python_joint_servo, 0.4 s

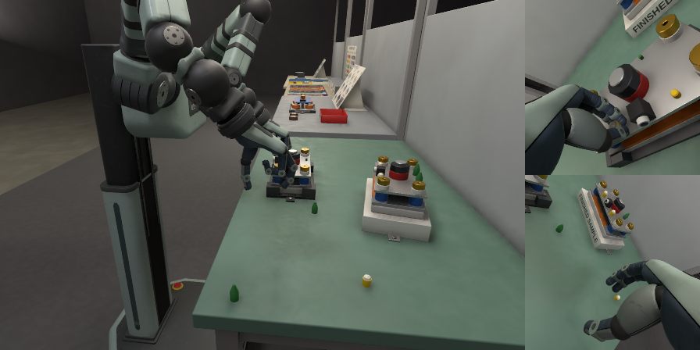R joints 163 16 -54 127 -42 -14 -58, 372 -390 1017, 0 0 -100, 94 34 0, 53, tips 13 7 105, 20 71 106, 5 72 106, -8 34 55. L joints 133 -15 59 133 69 8 66, 366 36 929, 4 4 -100, -96 -28 -5, 3, tips 14 -32 103, 19 -44 104, 5 -52 106, -8 -36 47. Torso joints 724. Base. Camera 429 -934 1248, -11 92 -37, 99 12 1
right.servo_j([2.852, 0.277, -0.938, 2.221, -0.725, -0.252, -1.019])
right.gripper.move(0.053)
right.move_thumb(0.013, 0.007, 0.105)
right.move_index(0.020, 0.071, 0.106)
right.move_middle(0.005, 0.072, 0.106)
right.move_ring(-0.008, 0.034, 0.055)
left.servo_j([2.326, -0.266, 1.038, 2.321, 1.212, 0.142, 1.152])
left.gripper.move(0.003)
left.move_thumb(0.014, -0.032, 0.103)
left.move_index(0.019, -0.044, 0.104)
left.move_middle(0.005, -0.052, 0.106)
left.move_ring(-0.008, -0.036, 0.047)
torso.move(0.724)
base.move(0.000, 0.000, 0.000)

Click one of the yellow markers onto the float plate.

right.servo_j([2.857, 0.273, -0.942, 2.226, -0.726, -0.254, -1.021])
right.move_thumb(0.013, 0.006, 0.105)
left.servo_j([2.338, -0.257, 1.046, 2.332, 1.210, 0.130, 1.152])
left.gripper.move(0.000)
left.move_thumb(0.015, -0.051, 0.095)
left.move_index(0.018, -0.039, 0.102)
left.move_middle(0.005, -0.039, 0.100)
left.move_ring(-0.008, -0.035, 0.047)
